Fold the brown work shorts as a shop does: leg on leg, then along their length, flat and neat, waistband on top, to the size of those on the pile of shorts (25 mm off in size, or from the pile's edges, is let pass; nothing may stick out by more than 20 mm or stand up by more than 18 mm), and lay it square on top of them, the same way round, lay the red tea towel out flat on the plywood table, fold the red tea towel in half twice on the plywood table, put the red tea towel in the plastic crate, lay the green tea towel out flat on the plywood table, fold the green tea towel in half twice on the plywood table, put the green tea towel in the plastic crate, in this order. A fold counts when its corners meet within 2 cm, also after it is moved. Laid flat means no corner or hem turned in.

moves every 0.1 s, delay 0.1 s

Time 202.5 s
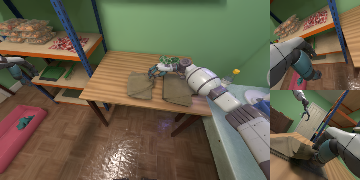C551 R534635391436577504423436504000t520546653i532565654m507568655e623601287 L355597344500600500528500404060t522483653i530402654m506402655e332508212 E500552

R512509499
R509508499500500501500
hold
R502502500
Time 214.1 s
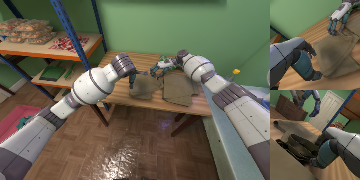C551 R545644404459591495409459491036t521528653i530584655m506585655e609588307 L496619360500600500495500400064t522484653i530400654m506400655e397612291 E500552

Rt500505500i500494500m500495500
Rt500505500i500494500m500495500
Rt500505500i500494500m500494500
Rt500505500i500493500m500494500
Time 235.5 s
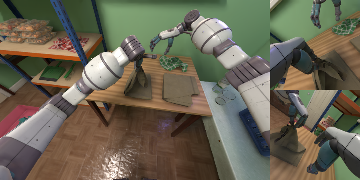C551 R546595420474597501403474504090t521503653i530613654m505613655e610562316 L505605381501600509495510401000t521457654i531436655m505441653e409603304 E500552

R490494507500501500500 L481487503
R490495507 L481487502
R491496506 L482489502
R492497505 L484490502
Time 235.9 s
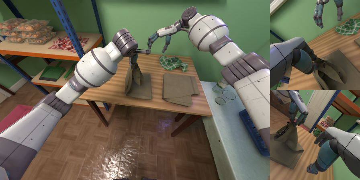C551 R541593423474597501404474504090t521503653i530613654m505613655e606561319 L497600382501600509495509401000t521457654i531436655m505441653e404601303 E500552

R493498504501501500500e498496502 L487492502
R494499503 L491494501
hold
L499498500
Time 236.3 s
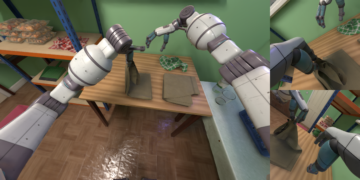C551 R538592425474597502404474505090t521503653i530613654m505613655e604559320 L492597383501600509495509401000t521457654i531436655m505441653e401600302 E500552

hold
hold
hold
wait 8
R506500496498503501500t500502500i500498500m500499500
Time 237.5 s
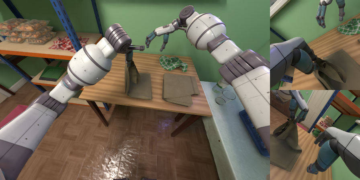C551 R538592425474597502404474505090t521503653i530613654m505613655e604559320 L492597383501600509495509401000t521457654i531436655m505441653e400600302 E500552

R513500491497506503500t500505500i500495500m500496500
R522500486495510505500t500505500i500494500m500495500
R525500482494513506500t500505500i500494500m500495500
R526502481493514506500t500505500i500495500m500495500
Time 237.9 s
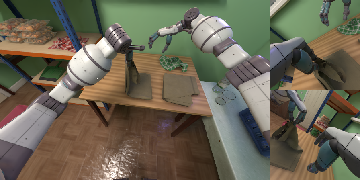C551 R544592421470595500406471516081t521507653i530607654m505609655e611562316 L492597383501600509495509401000t521457654i531436655m505441653e400600302 E500552

R523502481494514507500t500505500m500495500
R520501481494514507500i500497500m500499500e537510469
R518502481493514507500t501514500i500490500m500496500e535507469
R518502481493514507500t500501500i500499500m500499500
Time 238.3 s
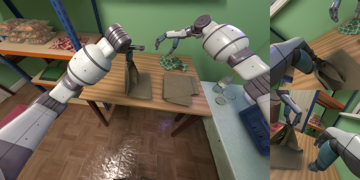C551 R552592413462592498414465538070t521513653i530602654m505605655e627567304 L492597383501600509495509401000t521457654i531436655m505441653e400600302 E500552

R516503482493514507500i500503500
R514503482494514507500
R511503482494514506500
R510503482493514506500
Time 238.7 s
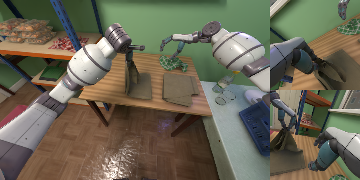C551 R558593406453588498427462557069t521514653i530603654m505603655e639570291 L492597383501600509495509401000t521457654i531436655m505441653e400600302 E500552

R509503483493514507500
R507504483493514507500
R506504483494514507500
R504503483494514506500e520492472
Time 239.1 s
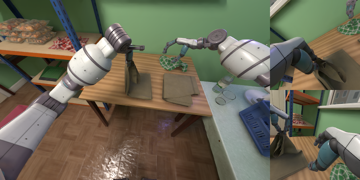C551 R561594399446584500444463574070t521513653i530603654m505603655e648570279 L492597383501600509495509401000t521457654i531436655m505441653e400600302 E500552

R503505483494514506500e519489473
R501504483493514506500
R500506483493514506500
R499504483493514507500
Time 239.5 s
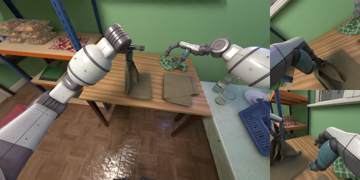C551 R562596392439579504463467587070t521513653i530603654m505603655e656567269 L492597383501600509495509401000t521457654i531436655m505441653e400600302 E500552

R498504484494514507500
R496505484494514506500
R494505484494514506500
R492506484493514506500
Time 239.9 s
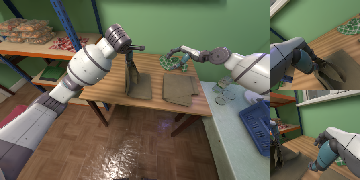C551 R561598386434574510484472595070t521513653i530603654m505603655e662562260 L492597383501600509495509401000t521457654i531436655m505441653e400600302 E500552

R490507484493514507500e504503488
R487508485493514507500e501513490
R485510485493514506500
R482510486494514506500
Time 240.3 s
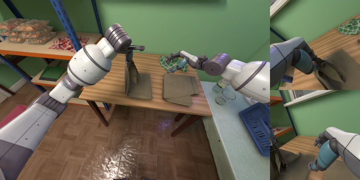C551 R556600380430569517505481598070t521513653i530603654m505603655e664561255 L492597383501600509495509401000t521457654i531436655m505441653e400600302 E500552

R480511486494515506500
R478513487493515506500
R477512487493515506500
R474514487494514507500
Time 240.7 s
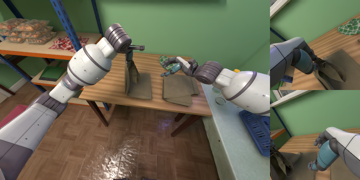C551 R548605374428565525526492596070t521513653i530603654m505603655e662571253 L492597383501600509495509401000t521457654i531436655m505441653e400600302 E500552

R472515487494514507500e482535507
R469516487493514506500e478537511
R467515488493515506500e474540514
R465516487493514506500
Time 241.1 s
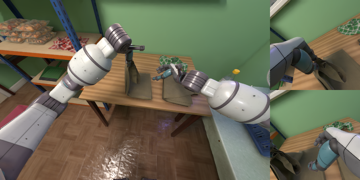C551 R536610369428561533545504589070t521513653i530603654m505603655e655586256 L492597383501600509495509401000t521457654i531436655m505441653e400600302 E500552

R464517488494514506500
R465516489494513505500
R467515490494512505500e463537515
R473511492495509503500
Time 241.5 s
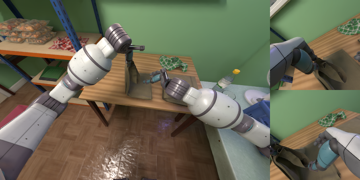C551 R523616365430558542560515578070t521513653i530603654m505603655e641603261 L492597383501600509495509401000t521457654i531436655m505441653e400600302 E500552

R480508494497506502500
R490505497498503501500
hold
R500500500
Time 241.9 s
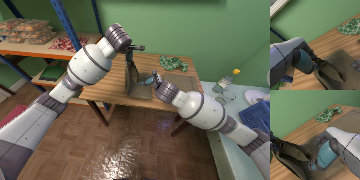C551 R516619363432558545566520573070t521513653i530603654m505603655e632612264 L492597383501600509495509401000t521457654i531436655m505441653e400600302 E500552

R500500500500500500500
hold
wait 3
R497502502
R495504504
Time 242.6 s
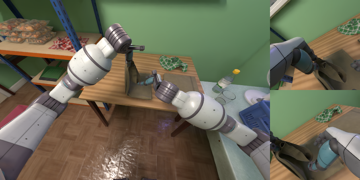C551 R516619363432558545566520573070t521513653i530603654m505603655e631612264 L492597383501600509495509401000t521457654i531436655m505441653e400600302 E500552

R492507506
R490508507
R489509508
R489509508
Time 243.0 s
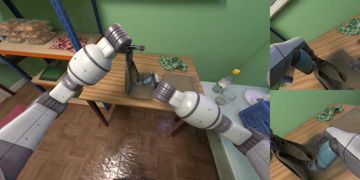C551 R513622365432558545566521573070t521513653i530603654m505603655e628614266 L492597383501600509495509401000t521457654i531436655m505441653e400600302 E500552

R490509508
R490509508e490504507
R489509508
R490510508
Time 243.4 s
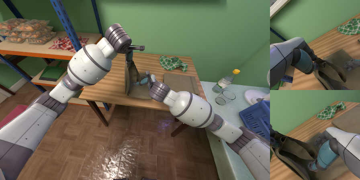C551 R509625368432558545566521573070t521513653i530603654m505603655e623617268 L492597383501600509495509401000t521457654i531436655m505441653e400600302 E500552

R490510508
R490509508
R490508507
R491507507
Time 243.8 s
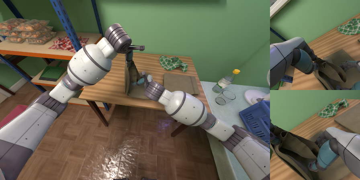C551 R504629372432558545566521573070t521513653i530603654m505603655e619619270 L492597383501600509495509401000t521457654i531436655m505441653e400600302 E500552

R493506505
R495504504
hold
hold
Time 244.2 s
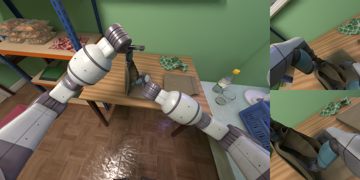C551 R502632374432558545566520573070t521513653i530603654m505603655e615621271 L492597383501600509495509401000t521457654i531436655m505441653e400600302 E500552

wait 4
Rt500504500i500496500m500496500
Rt500505500i500495500m500495500
Rt500505500i500495500m500495500
Rt500504500i500495500m500495500
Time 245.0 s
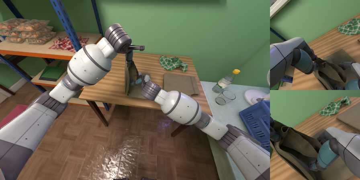C551 R501632374432558545566520573064t521516653i530600654m506600655e615621271 L492597383501600509495509401000t521457654i531436655m505441653e400600302 E500552

Rt500504500i500495500m500495500
Ri500495500m500495500
Rt500504500i500495500m500495500
Rt500504500i500495500m500495500
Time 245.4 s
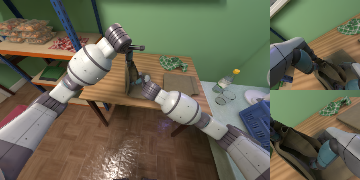C551 R501632374432558545566520573053t522521653i530594654m506594655e615621271 L492597383501600509495509401000t521457654i531436655m505441653e400600302 E500552

Rt500504500i500495500m500495500
Rt500504500i500495500m500495500
Rt500504500i500496500m500495500
Rt500504500i500496500m500495500
